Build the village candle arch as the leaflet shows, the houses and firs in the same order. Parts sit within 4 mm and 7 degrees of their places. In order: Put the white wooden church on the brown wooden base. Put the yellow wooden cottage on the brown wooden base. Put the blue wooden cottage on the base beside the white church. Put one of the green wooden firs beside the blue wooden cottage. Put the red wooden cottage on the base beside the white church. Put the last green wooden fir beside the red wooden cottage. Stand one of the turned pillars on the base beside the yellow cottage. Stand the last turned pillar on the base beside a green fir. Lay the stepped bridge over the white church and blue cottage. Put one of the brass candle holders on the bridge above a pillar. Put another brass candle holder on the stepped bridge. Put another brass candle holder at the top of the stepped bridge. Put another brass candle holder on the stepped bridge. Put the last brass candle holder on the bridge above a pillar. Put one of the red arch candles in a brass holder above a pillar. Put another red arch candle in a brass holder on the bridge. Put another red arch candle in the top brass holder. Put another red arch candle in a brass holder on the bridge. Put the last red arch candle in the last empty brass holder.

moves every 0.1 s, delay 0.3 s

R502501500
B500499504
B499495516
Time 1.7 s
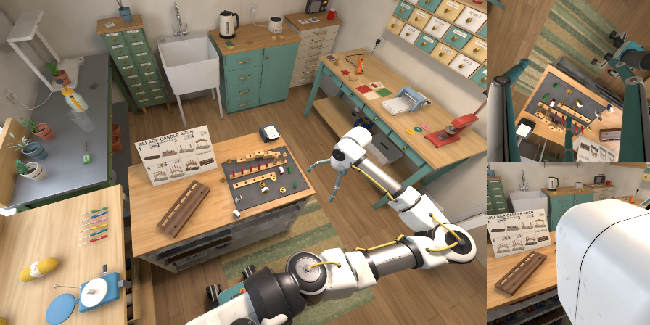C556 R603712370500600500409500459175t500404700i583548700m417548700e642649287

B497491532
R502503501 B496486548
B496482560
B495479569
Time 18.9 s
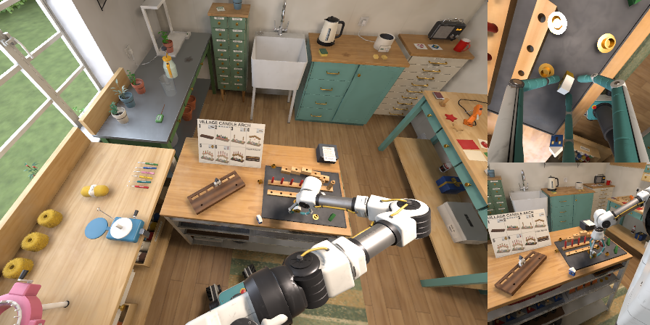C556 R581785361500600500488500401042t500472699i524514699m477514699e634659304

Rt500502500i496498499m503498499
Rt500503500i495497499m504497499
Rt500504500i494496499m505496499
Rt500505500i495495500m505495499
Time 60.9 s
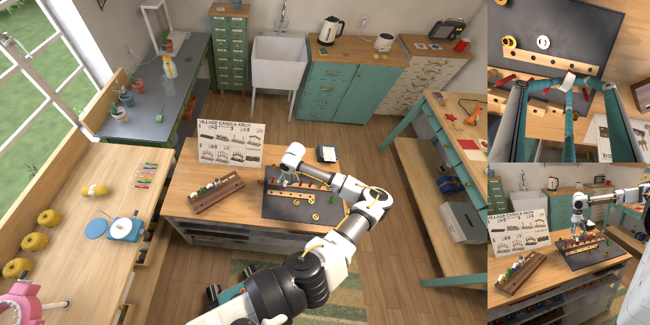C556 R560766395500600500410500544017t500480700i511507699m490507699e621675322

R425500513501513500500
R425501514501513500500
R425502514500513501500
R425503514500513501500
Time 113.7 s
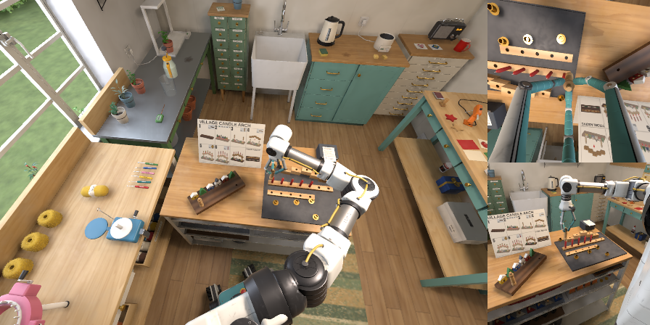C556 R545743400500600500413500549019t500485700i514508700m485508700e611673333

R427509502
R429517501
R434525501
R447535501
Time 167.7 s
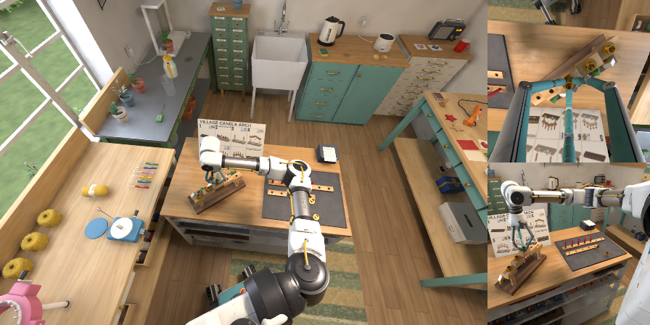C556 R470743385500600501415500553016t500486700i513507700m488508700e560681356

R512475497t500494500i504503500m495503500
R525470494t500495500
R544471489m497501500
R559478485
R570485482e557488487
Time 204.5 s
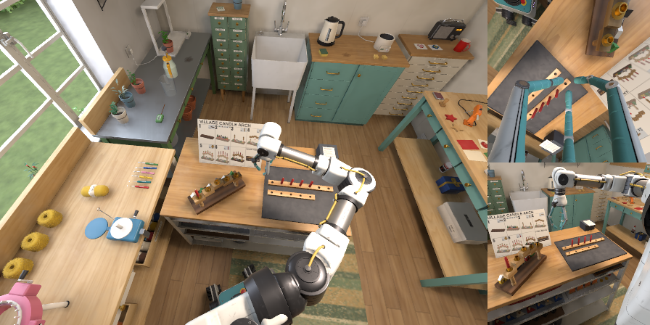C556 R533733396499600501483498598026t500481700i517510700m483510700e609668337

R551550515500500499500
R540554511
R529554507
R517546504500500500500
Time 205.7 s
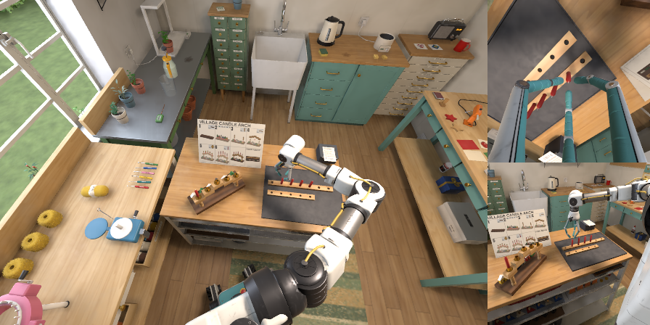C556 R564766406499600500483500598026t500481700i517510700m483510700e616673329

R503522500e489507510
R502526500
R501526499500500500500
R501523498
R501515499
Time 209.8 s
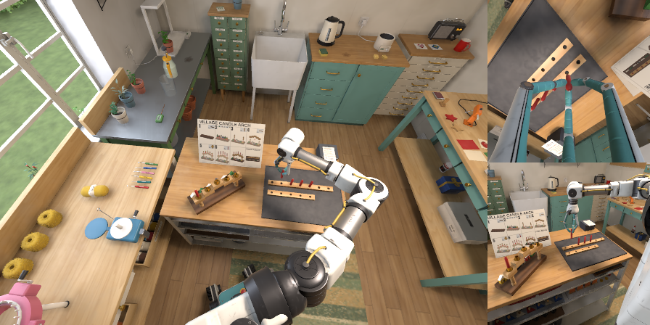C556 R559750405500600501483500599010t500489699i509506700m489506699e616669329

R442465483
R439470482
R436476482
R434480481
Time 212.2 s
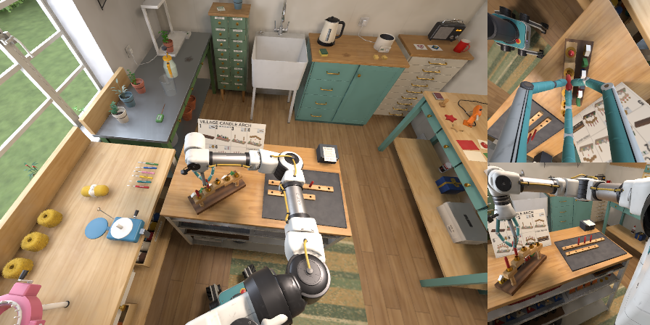C556 R458730376500600500483500599010t500489699i509506700m489506699e550671358

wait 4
R502501499500500501500
R503504498500500504500
R503506498500500505500
R503507499
R503507499
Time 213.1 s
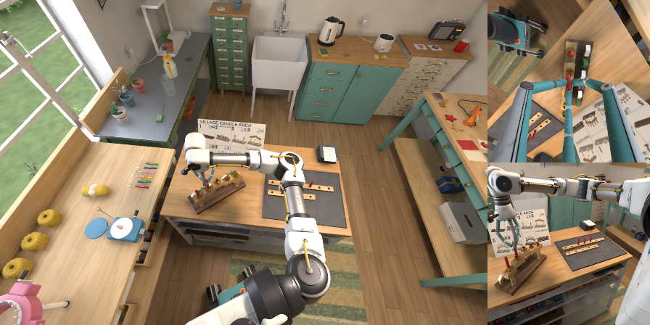C556 R458730377500600500483500599010t500489699i509506700m489506699e550671358

R501508499
R501508499
R502508499
R502508499
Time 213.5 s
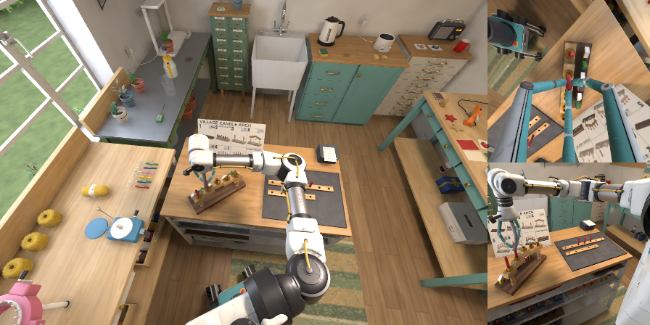C556 R458732376496600500483499599010t500489699i509506700m489506699e553673358

R502509499
R502509499
R502507499
hold
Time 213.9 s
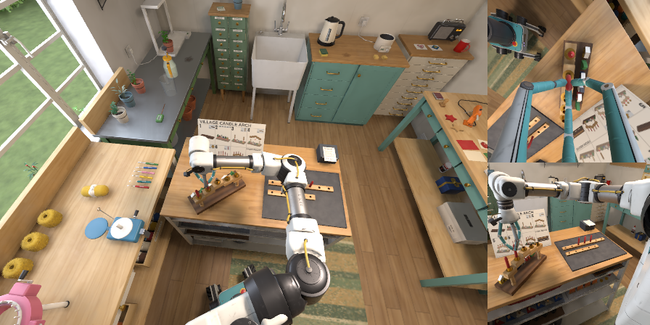C556 R458734376496600500483499599010t500489699i509506700m489506699e553674358

hold
hold
hold
R501502500
hold
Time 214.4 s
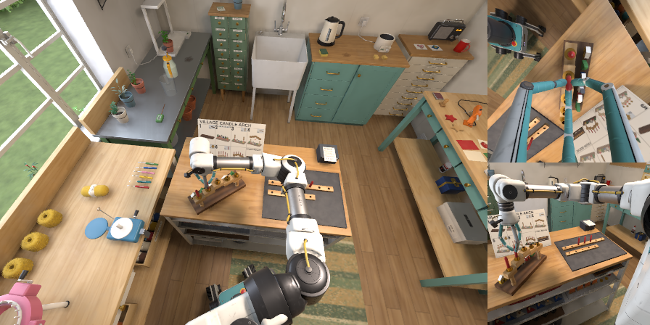C556 R458736376496600500483499599010t500489699i509506700m489506699e553675358

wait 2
R502502499t500500501i500499500m501500500
Rt500500501i500499500
Rt500500499i500501500m499500500
R502501499t500499499i500501500m499501500
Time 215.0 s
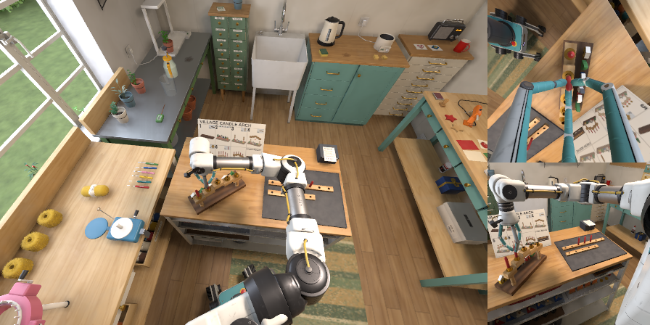C556 R458736377496600500483499599010t500489699i509506700m489505699e553675358

R502494499t500498499i501501500m498501500
R502485499t500497500i502501500m498501500e492490502
R505472500t500495500i506503500m495503500e494483503
R511463501t500495500m496502500e499479503
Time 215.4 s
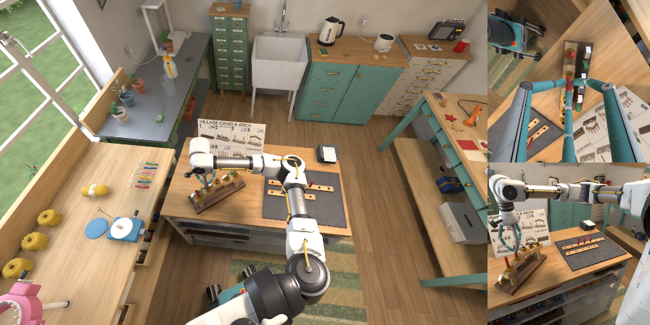C556 R458736376496600500483499599013t500488699i510507700m488506699e553676358

R530464506m498502500e516482501
R549472510e533486498
R565483514e545491495
R573490515e552495491
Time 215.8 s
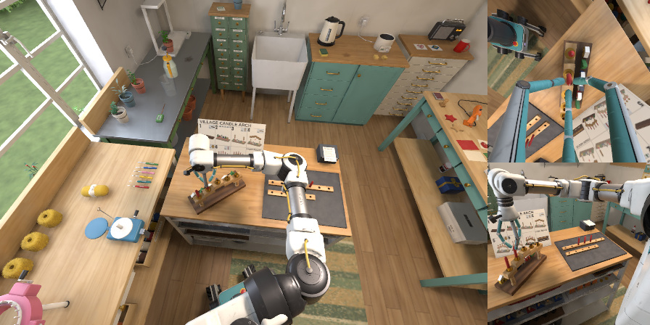C556 R459730377496600500483499599023t500482699i515510700m484509699e554672358

R575496515500500499500e552497488
R575498515e549496486
R574501515e549496483
R574502515500500499500
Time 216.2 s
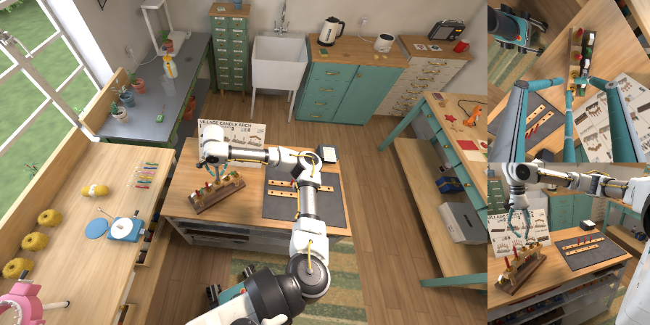C556 R476722381495600500483499599025t500481699i516510700m484509699e569668357

R575504515
R575505515
R575507516499500499500
R574509516
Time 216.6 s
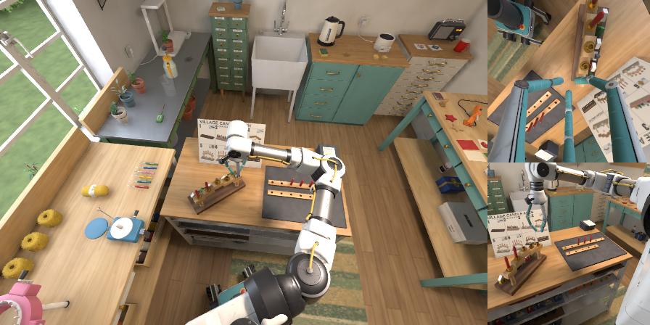C556 R495722385496600500483499599025t500481699i516510700m484509699e588667350

R574511516500500498500
R574514515
R573517515
R573520514
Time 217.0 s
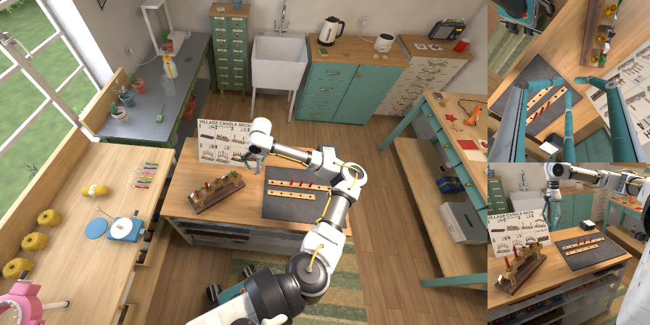C556 R518723390496600500483500599025t500481699i516510700m484509699e603666342

R571525514500500499500
R569529514e518496482
R566535514e513499486
R562541513
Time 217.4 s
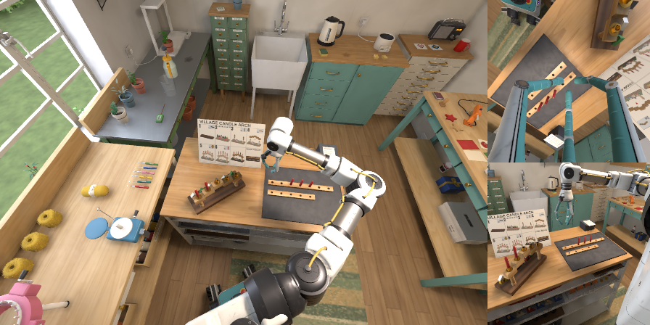C556 R543728396498600500483500599025t500481699i516510700m484510699e614665332

R556550511
R548557509501500499500
R536559507
R526558505
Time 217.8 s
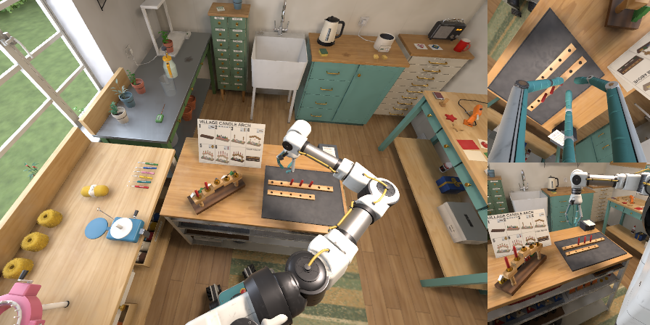C556 R564738401498600499483500599025t500481699i516510700m484510699e621664325

R515549502500500499500
R509539500
R504524499
R502513499
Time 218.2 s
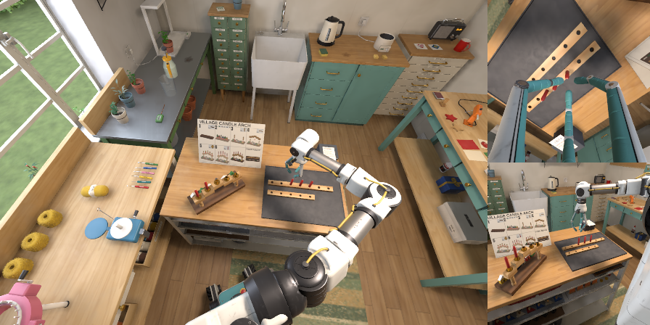C556 R576754404499600500483500599025t500481699i516510700m484510699e622667322

hold
hold
hold
hold
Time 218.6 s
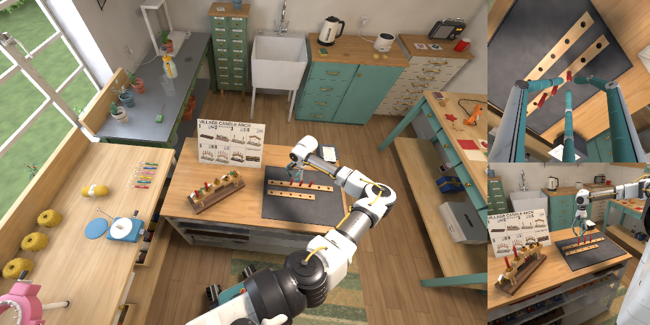C557 R579765404500600499483501599025t500481699i516510700m484510699e621670323

hold
R501500499
R500500499
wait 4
R501507499501500500500
R501513499
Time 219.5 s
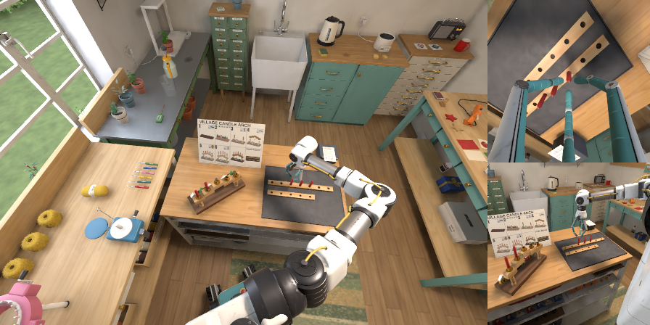C556 R578766404500600499483500599025t500481699i516510700m484510699e621670323

R501521499
R501526500
R501526500
R501522499
R501514499
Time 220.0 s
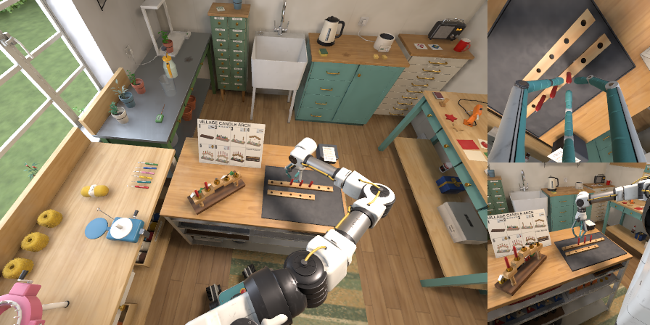C556 R578769404500600500483500599025t500481699i516510700m484510699e621671324

hold
hold
hold
R501501499
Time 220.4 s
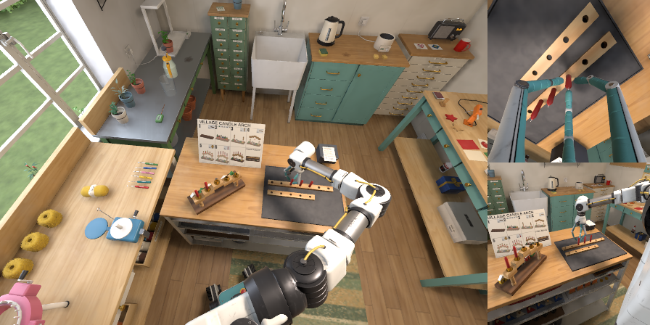C556 R578776404500600500483500599025t500481699i516510700m484510699e619673325

hold
Rt500508500i493495499m507496500
hold
Ri494496500
hold
Rt500503500i497498500m502498500
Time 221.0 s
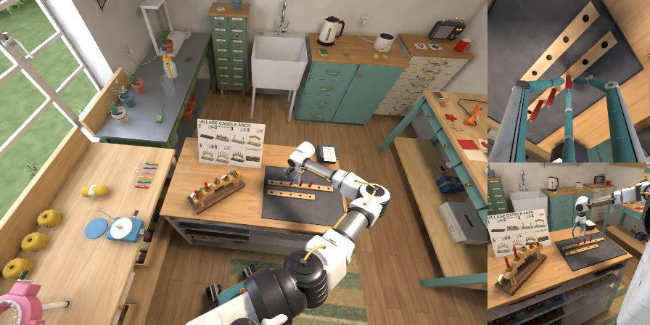C556 R578776404500600500483500599017t500485699i513508700m487508700e619673325

Rt500504500i496497499m504498499
Rt500505500i495497498m505497499
Ri494496498m506497498
Rt500505499i493496497m506496498
Rt500505498m507495497
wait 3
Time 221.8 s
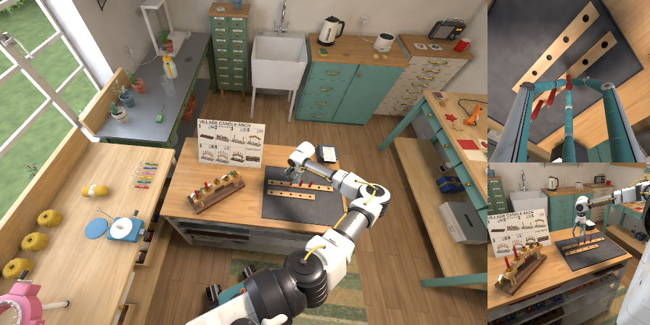C556 R578776404500600500483500599010t500489701i510506700m490506700e619673325

R501494499
R501485499
R500469499
R499456498
R494442498e502484501
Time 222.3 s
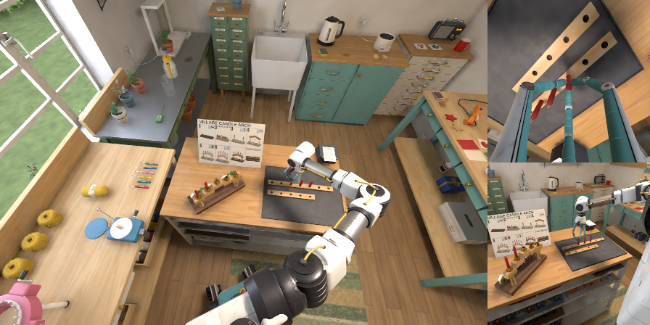C556 R578775404500600500483500599010t500489700i510506700m490506700e619673324

R488434497
R479431495
R470432493
R460438492
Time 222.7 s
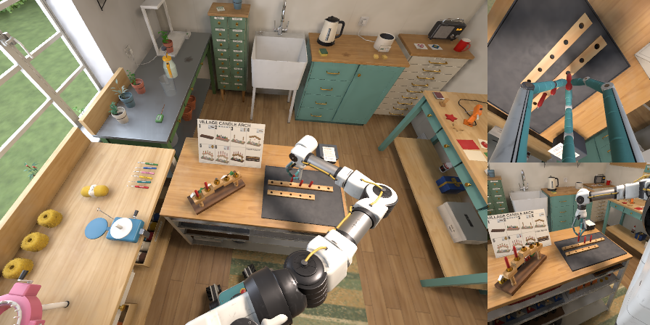C556 R578764404500600501483499599010t500489700i510506700m490506700e622669323

R452443491
R444451490
R439457489
R435465487
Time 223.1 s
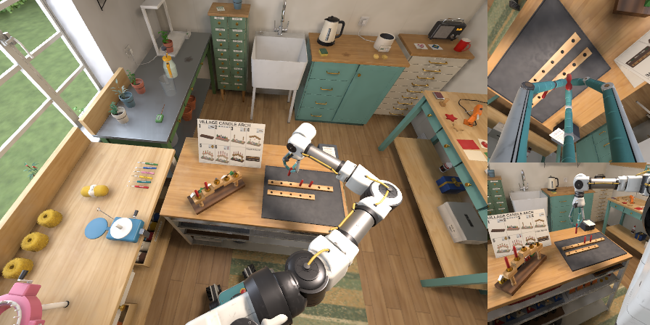C556 R567740402500600501483499599010t500489700i510506700m490506700e622665323

R432470487e462499536
R430476487
R428481486
R427486486
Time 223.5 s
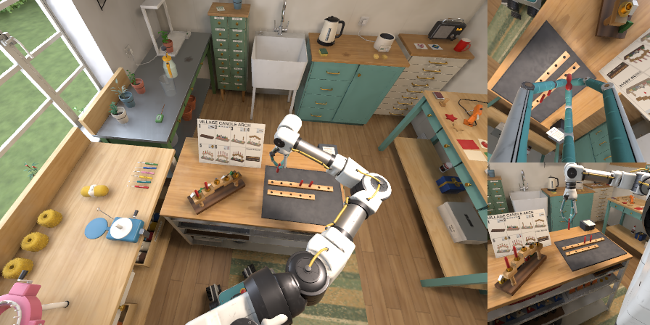C556 R548726399500600501483499599010t500489700i510506700m490506700e615664330

R426489486
R425492486e442502535
R425494485e439500533
R426497485
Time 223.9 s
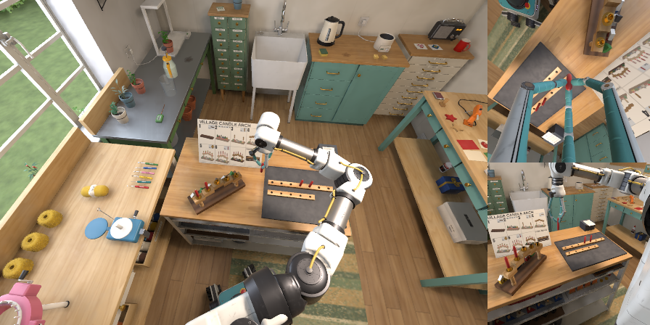C556 R525720395500600500483500599010t500489700i510506700m490506700e604665341

R426499486
R426502486
R427504486
R433508487
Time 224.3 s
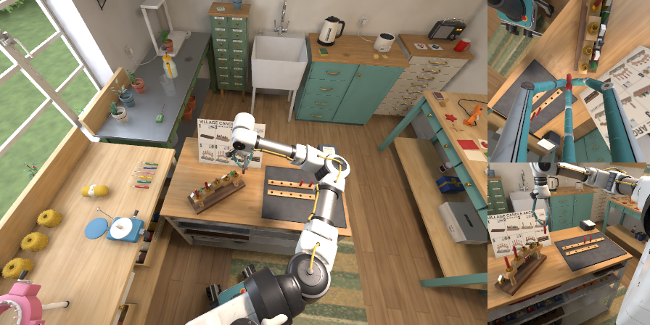C557 R502718390500600500483500599010t500489700i510506700m490506700e588665350

R442512488
R458516491e455505507
R475517494
R489513497
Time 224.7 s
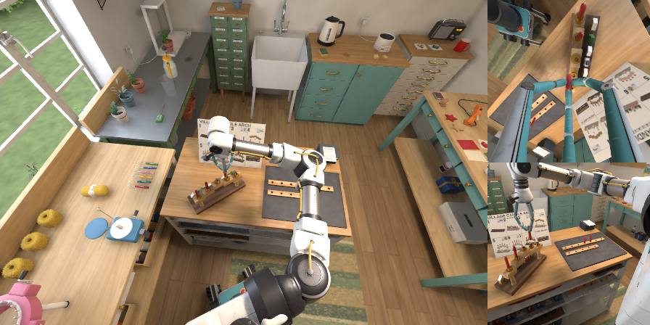C557 R479719386500600500483500599010t500489700i510506700m490506700e569666357

hold
R501504499
hold
hold
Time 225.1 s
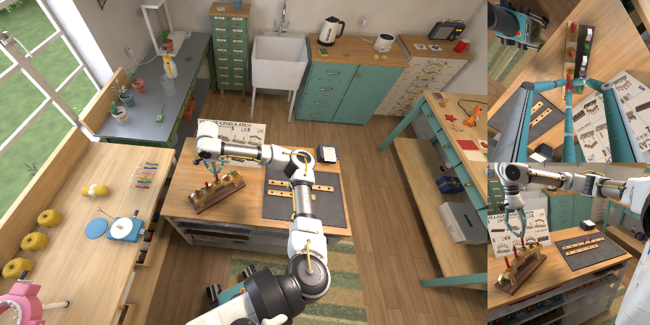C556 R471723385500600500483500599010t500489700i510506700m490506700e560668358

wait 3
R502500499
R503500499
hold
hold
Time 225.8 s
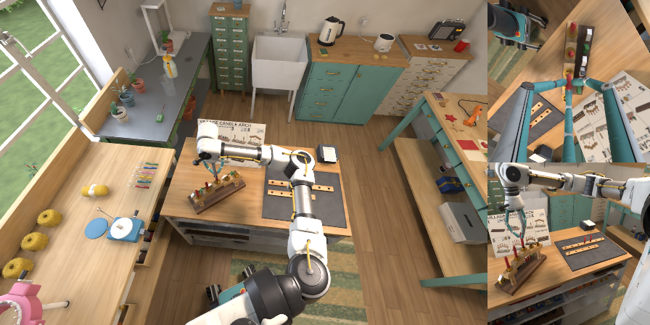C556 R470724385500600500483500599010t500489700i510506700m490506700e560668358

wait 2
R501502499499500500500
R501504499498500500500
R501505499
R501506499
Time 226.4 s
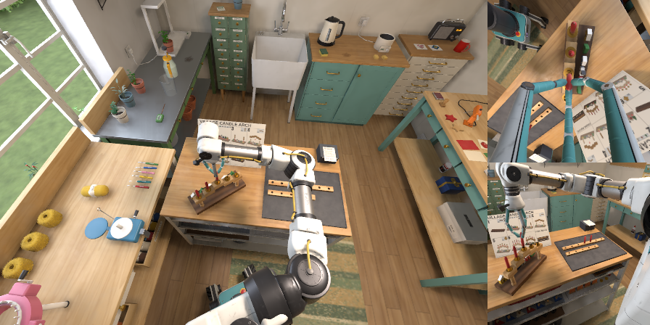C556 R470724385500600500483500599010t500489700i510506700m490506700e560668358

R502506499
R502507499
R502508499
R502509499
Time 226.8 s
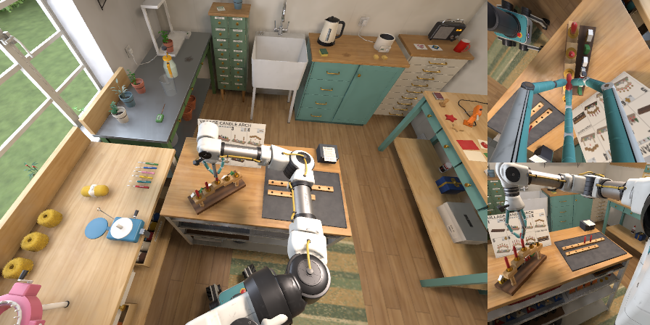C556 R470725385500600498483502599010t500489700i510506700m490506700e559669358

R502509499
R502508499
R502508499
R502507499
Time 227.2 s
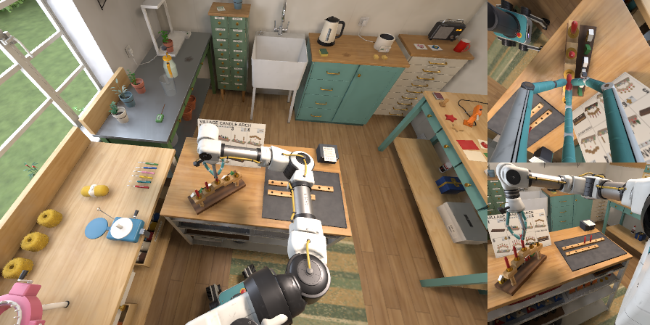C556 R470727385500600498483502599010t500489700i510506700m490506700e560670358

hold
hold
hold
Rt500500499i500499500m501500500
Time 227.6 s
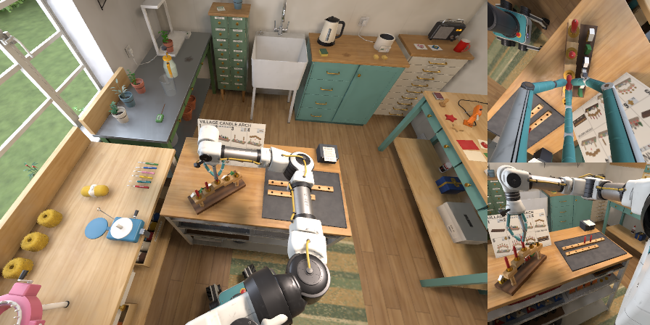C556 R470730385500600498483502599010t500489700i510506700m490506700e560671358

Rt500501500i500500501m500500501
Rt500499500i501501500m499500500
R501500500t500499500m499501499
R501494500t500497500i502501499m498501499
R502485500t500497500m497501500
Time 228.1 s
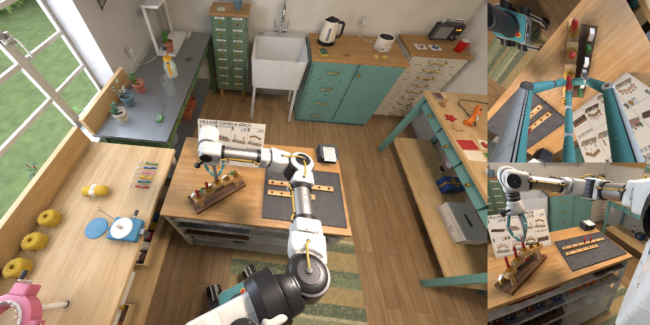C556 R470730385500600498483502599012t500488700i511506701m489506701e560671358

R506471500t500493500i506503500m494503500
R514462500i504503500m496503500e499473503
R532464503i503502500e518468500
R552472506e537474495
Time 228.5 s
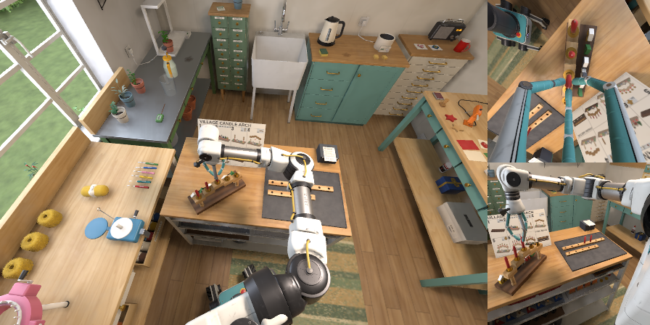C557 R470729385500600498483502599016t500486700i512507700m487507700e560671358

R568483508t500501500e549485490
R576491509e553493486
R578496510
R578499510
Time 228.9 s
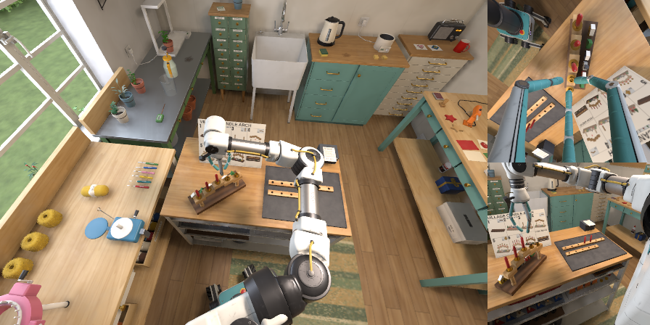C556 R478718386500600499483501599027t500480700i517510700m483510700e567663357

R578501510
R578503509
R578505509
R577507509
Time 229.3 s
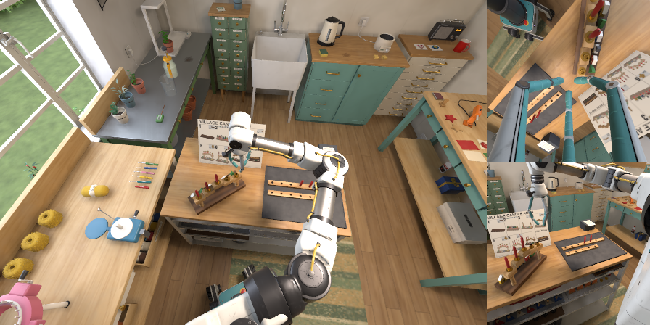C556 R501716389500600499483501599026t500481700i517510700m483510700e586661351

R577508509
R577511509
R577514509
R576517510
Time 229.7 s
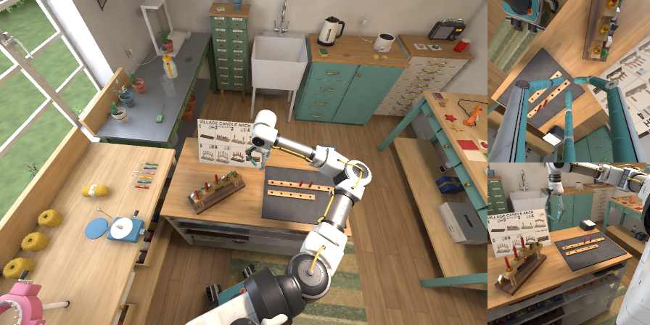C556 R527717393500600499483501599026t500481700i517510700m483510700e602662342

R575521509
R574525510
R572530509501500499500
R569535508
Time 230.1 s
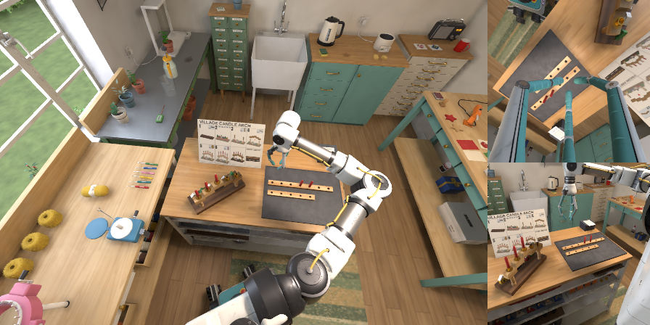C556 R551721396500600498483502599026t500481700i517510700m483510700e615662331

R564542508
R560549507
R552557506
R544562505
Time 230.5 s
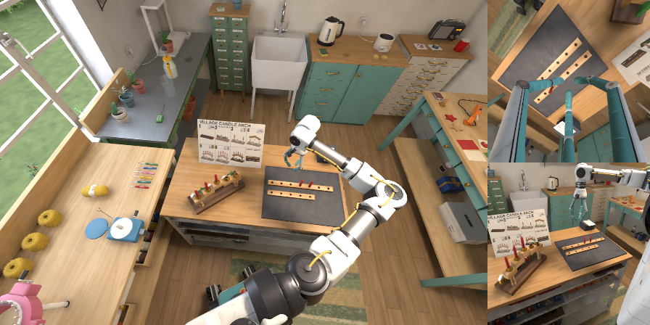C556 R572731400500600499483501599026t500481700i517510700m483510700e623662322

R533564503501500500500
R523562502
R513552500
R507541499
